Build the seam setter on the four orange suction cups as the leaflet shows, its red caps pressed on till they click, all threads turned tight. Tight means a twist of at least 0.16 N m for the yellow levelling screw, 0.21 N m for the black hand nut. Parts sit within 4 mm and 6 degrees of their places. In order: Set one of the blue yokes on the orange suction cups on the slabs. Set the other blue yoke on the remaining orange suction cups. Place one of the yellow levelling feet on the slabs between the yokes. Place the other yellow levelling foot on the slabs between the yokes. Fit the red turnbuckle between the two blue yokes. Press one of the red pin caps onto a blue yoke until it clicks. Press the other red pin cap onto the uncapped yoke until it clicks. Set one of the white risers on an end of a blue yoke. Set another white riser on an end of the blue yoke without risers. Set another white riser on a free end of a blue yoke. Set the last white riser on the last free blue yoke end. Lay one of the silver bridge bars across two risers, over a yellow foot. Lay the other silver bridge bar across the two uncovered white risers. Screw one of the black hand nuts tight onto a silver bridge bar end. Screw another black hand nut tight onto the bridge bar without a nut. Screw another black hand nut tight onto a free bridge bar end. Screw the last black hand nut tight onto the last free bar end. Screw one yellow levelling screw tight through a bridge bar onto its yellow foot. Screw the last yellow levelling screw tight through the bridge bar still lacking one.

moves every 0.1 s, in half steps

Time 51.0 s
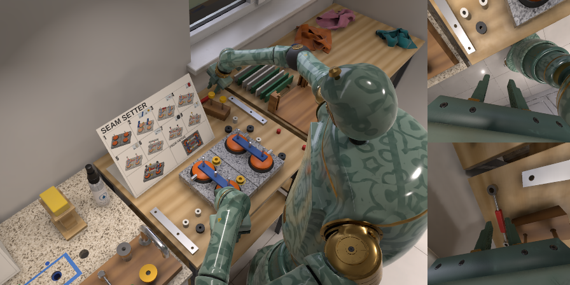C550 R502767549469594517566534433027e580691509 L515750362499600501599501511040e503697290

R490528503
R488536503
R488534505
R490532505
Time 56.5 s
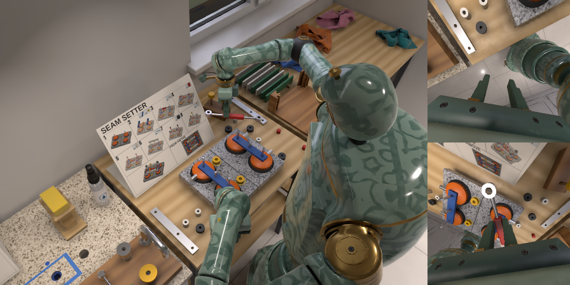C550 R516735477508598481504518598018e580684511 L515750362499600501599501511040e503697290

R509504419504440500500
R509506419504442500500
R508508417504440500500
R508512417504442502500
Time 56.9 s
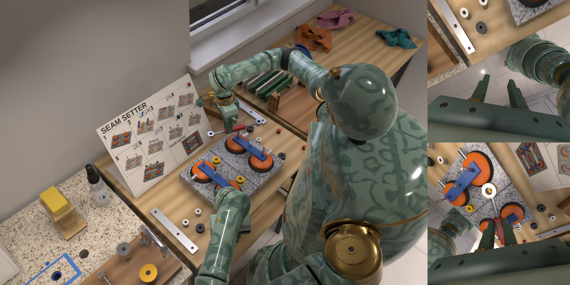C550 R517737459514598490459515590018e568690507 L515750362499600501599501511040e503696290

R508520417504444502500
R505530419502454502500
R501538428500466500500
R502540452500482500500e475542466
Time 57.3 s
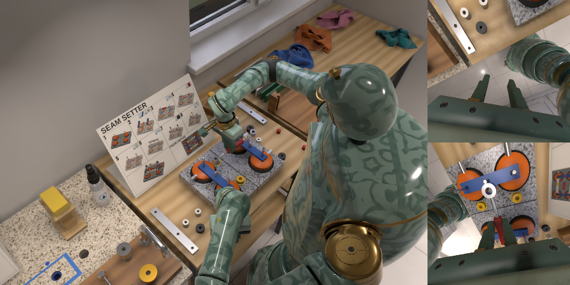C550 R518743442515599498431512571018e555698498 L514750362499600501599501511040e503696290

R500534478
R499518494
hold
hold
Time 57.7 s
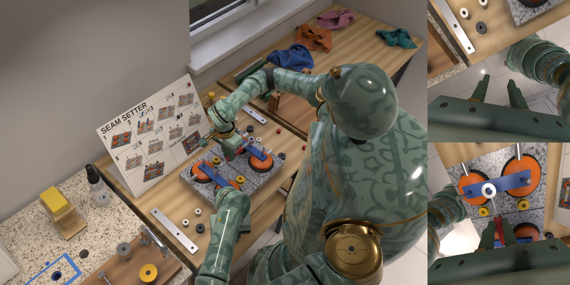C550 R518748439515599498429512569018e555702496 L515750362499600501599501511040e503696290

hold
hold
R500506502
R500512500500498500500
R500514500
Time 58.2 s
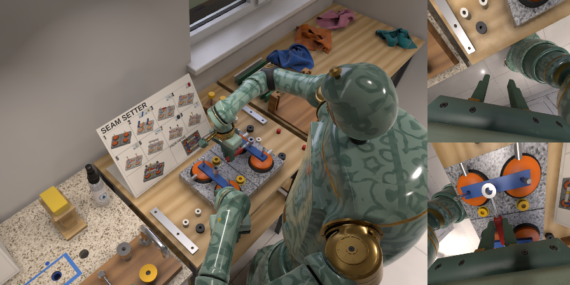C550 R518749439515599498429512569018e555703495 L515750362499600501599501511040e503696289

R500512500
hold
hold
hold
